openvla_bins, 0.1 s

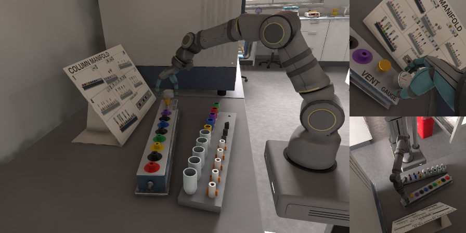R -30 -96 942, 6 89 46, -99 1 11, 53, tips 13 7 104, 20 72 105, 6 72 105. Base. Camera 431, -4 -90 -44

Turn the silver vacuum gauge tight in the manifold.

128 128 127 127 94 110 165 128 128 128 128 128 128 128 128 128 128 128 128
